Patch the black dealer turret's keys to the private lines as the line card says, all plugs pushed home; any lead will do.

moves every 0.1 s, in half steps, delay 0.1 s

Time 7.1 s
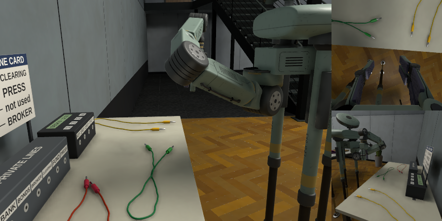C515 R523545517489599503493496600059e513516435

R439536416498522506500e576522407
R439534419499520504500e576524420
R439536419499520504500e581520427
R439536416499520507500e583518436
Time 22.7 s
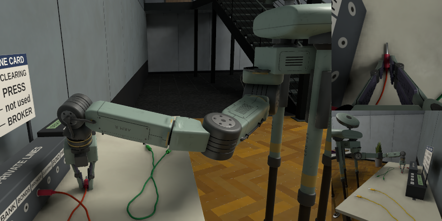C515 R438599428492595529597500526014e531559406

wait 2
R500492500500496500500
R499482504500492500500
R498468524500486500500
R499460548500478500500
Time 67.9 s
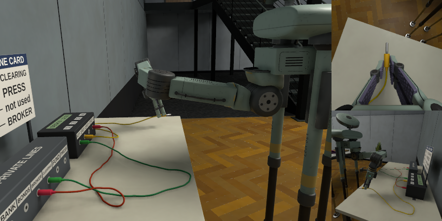C515 R490586572529595512537501407014e494536480

R472500436500460500500
R473500439500462500500
R473500439500462500500
R474500440498462499500
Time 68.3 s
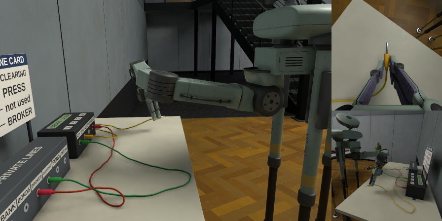C515 R484586559525595520562500422014e496535463

R474500437498462499500
R473500439500462500500
R471500437500460500500
R474500437500462500500
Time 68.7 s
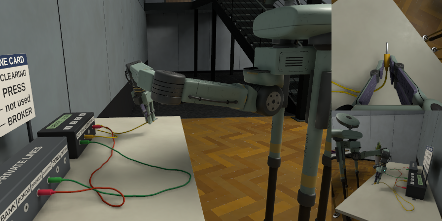C515 R478586545518595526582500443014e500534448

R474500437500462500500
R473500439500462500500e533484447
R473500439498462499500
R473500439498462499500
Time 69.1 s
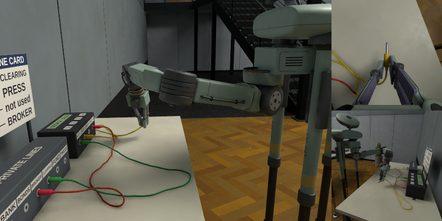C515 R472586532510595530595500470014e507532435

R473500439500462500500
R472500436500462500500
R474500437500462500500
R473500439499462502500
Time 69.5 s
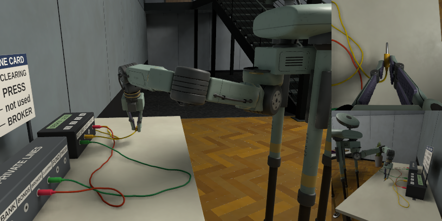C515 R465586518501595532600499498014e515529425

R471500437499462502500
R474500437500462500500
R474500437500460500500
R473500439500462500500
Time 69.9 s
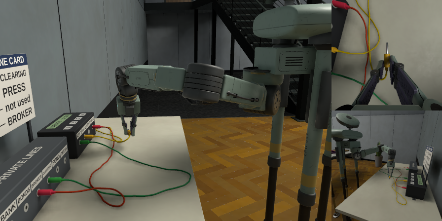C515 R460586504492595531596500527014e522527418

R472500436500462500500
R471500435500460500500
R472500436499460502500
R474500437499462502500
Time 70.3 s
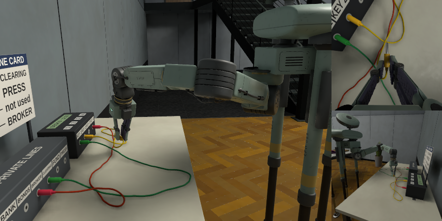C515 R453586491483595527584499554014e529524413

R472500436500462500500
R472500436500460500500
R474500437499462502500e516498490
R474498437499462502500e511516486
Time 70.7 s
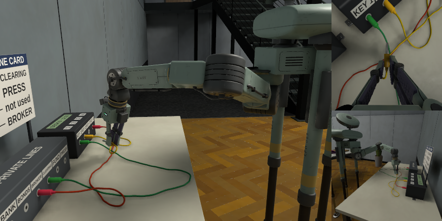C515 R447586477476595521564500577014e534522410

R474500437500462500500e510508490
R472500436500460500500e508496496
R472500436500460500500e506492499
R472502436499462502500e503490503
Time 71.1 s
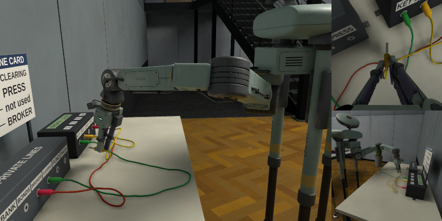C515 R441586463471595513540500592014e536523408

R470506439499462502500
R471508453500462500500
R476510470500462500500e482504509
R486510486497470500500e483514504
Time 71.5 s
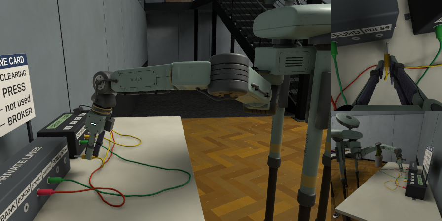C515 R435588451468595504512499599014e536522409

R493506496497482500500e489516501
R497502500500492500500e498508499
hold
hold
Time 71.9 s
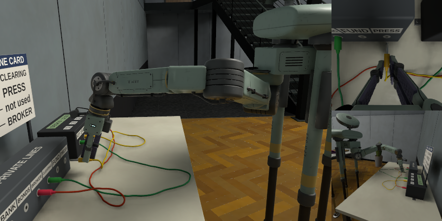C515 R434589450468595500500500600014e534524409

hold
R496500499
R490500500500498500500
R484500500
R479500501
